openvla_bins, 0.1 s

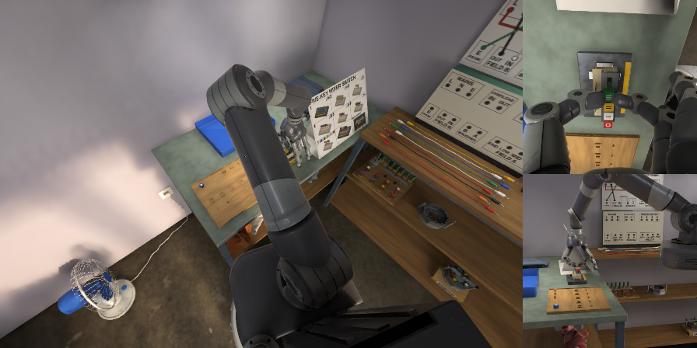R 135 -122 996, 2 56 83, 62 64 -45, 8, tips 0 -18 158, 30 95 176, 0 13 160, -30 95 177. Camera 830, 0 -57 -82

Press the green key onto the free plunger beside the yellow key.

128 128 129 128 128 128 0 128 128 128 128 128 128 128 128 128 128 128 128
